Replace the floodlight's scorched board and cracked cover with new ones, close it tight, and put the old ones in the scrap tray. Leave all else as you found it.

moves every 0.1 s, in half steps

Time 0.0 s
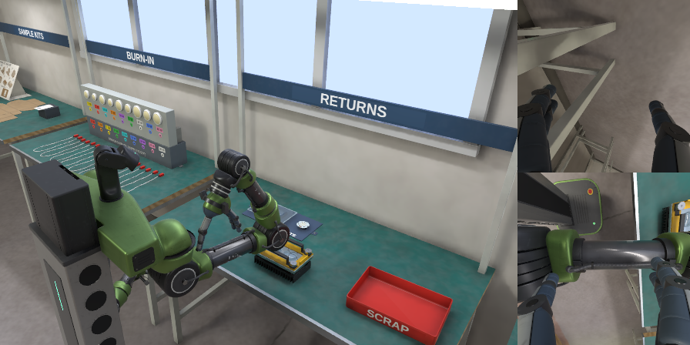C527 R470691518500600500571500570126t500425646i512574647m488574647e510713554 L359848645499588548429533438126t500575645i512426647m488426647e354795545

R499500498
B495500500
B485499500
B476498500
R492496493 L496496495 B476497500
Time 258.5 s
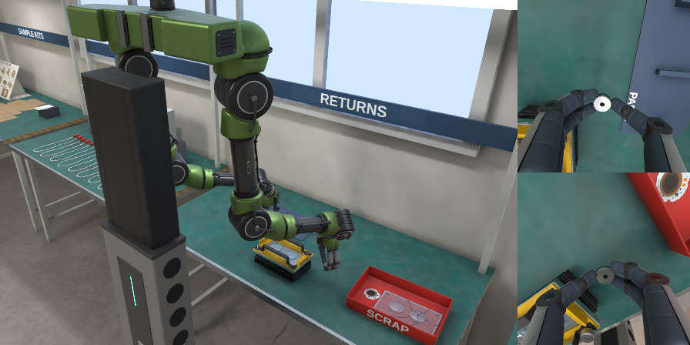C527 R562748558500600500534500406017t500483645i512517646m488517646e492669507 L512748628501600500565499576016t500517644i512484645m488483646e423667584

R469414528497436495500 L478412411498518501500
R458448537498402492500 L470448375499526503500
R454472544498382490500 L467476354499528503500
R452488544499372489500 L466492348500530500500
R452498544500372491500 L465500351500530500500
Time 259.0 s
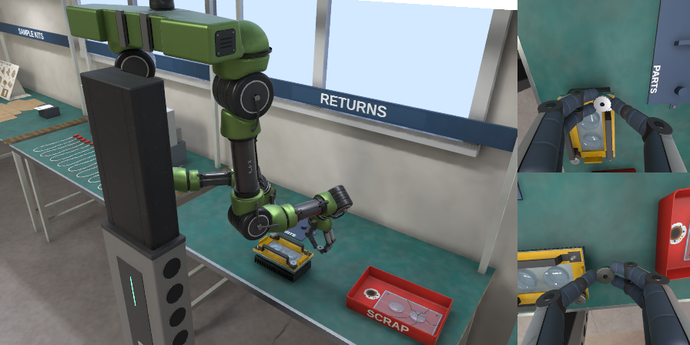C527 R555736565507600501584495445017t500483645i512517646m488517646e494668509 L507736605500600501576500565016t500517644i512484645m488483646e409668578

R456508543502382495500 L468508367498528501500
R461516540501396497500 L473518391498522501500
R472524529499428503500 L481526427498514501500
R482524517496458506500 L489530459497508499500
R490520507494484507500 L496524482
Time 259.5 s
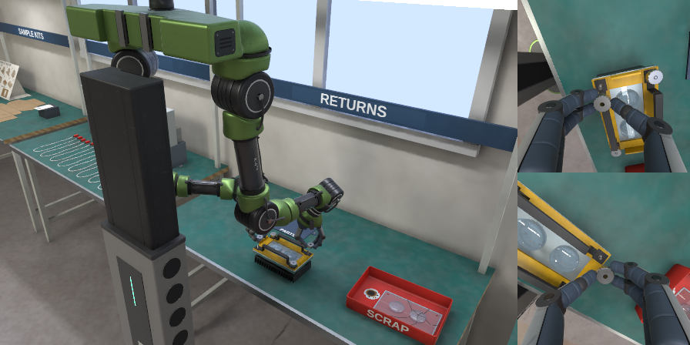C527 R548740573506600505599494509017t500483645i512517646m488516646e499668514 L502739584500600501585500553016t500517644i512484645m488483646e402668578

R495512503 L498516492
R496506500497498504500 L498506496
hold
hold
hold
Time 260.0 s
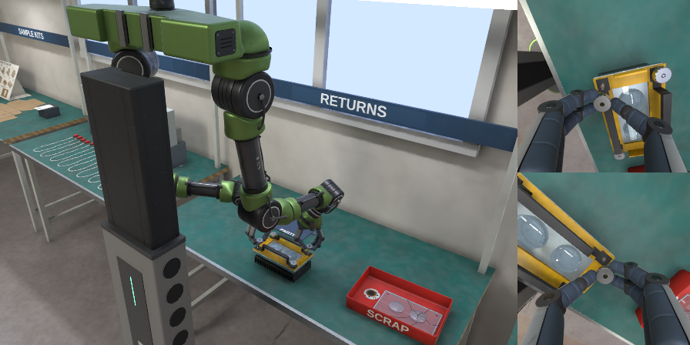C527 R547742573503600503599497512017t500483645i512517646m488516646e501667516 L502742583500600500585500552016t500517644i512484645m488483646e402668578

hold
R498500501 L496500502
R498502505498500501500 L495502504
R500504509497498504500 L492504506
R500504513495498504500 L489504510
R500506513495498504500 L489504510
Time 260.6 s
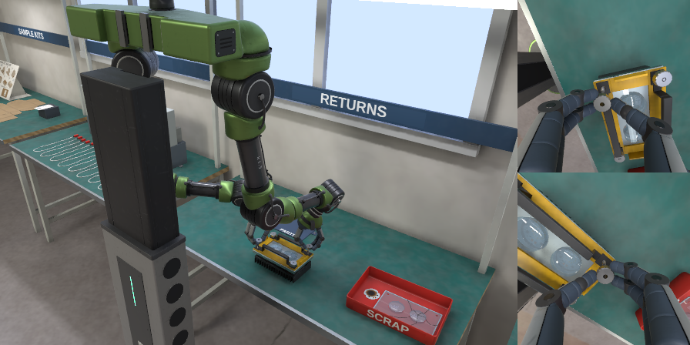C527 R547742575501600501599499513017t500483645i512517646m488516646e502667518 L501742585500600500585500552016t500517644i512484645m488483646e401668578

R499506512 L491506509
R498508505 L494508505
R496510502 L495512503
R498512501 L496512500
R498512501 L497514499i500505499m500508497
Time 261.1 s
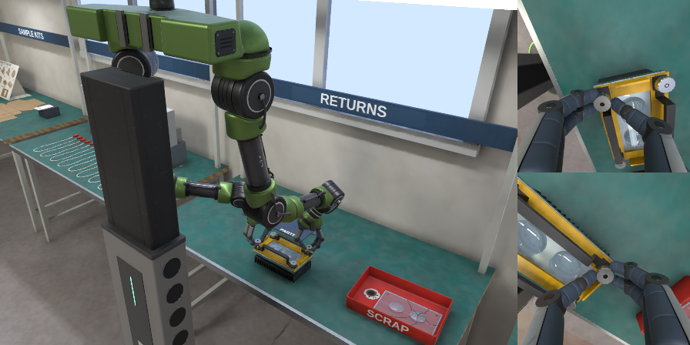C527 R547745576501600500599499513017t500483645i512517646m488516646e504666520 L500744586500600500585500552016t500517644i512484645m488483646e401668578

R500512500 L499512498
R497512499 L500512500
R497498499 L497498499
L500494500
R499490498
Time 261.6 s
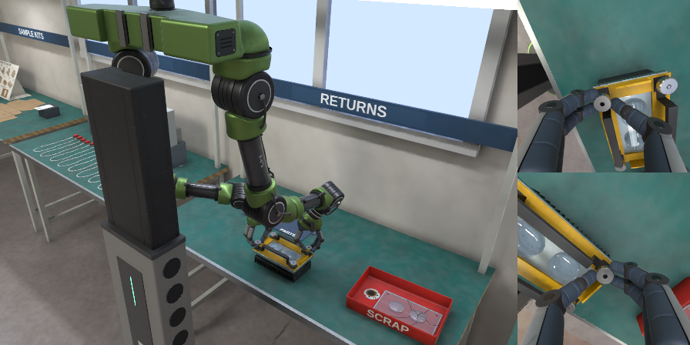C527 R547745576501600500599499513017t500483645i512517646m488516646e505666520 L500745586500600500585500552016t500517644i512484646m488483646e401668578

R499496498
hold
L497500499
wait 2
R499500498
R499502498 L499502498
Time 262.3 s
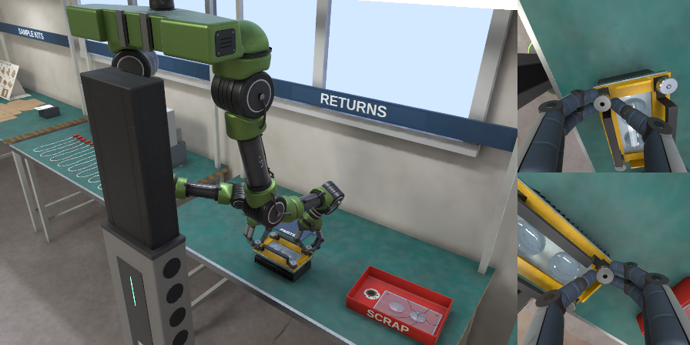C527 R547745576500600500599499513017t500483645i512517646m488516646e504666520 L500745586500600500585500552016t500517644i512484646m488483646e401668578

R499504498 L499504498
R499506498 L499506498
R499508498 L499506498
R499508498 L497508499
R499508498 L498508501
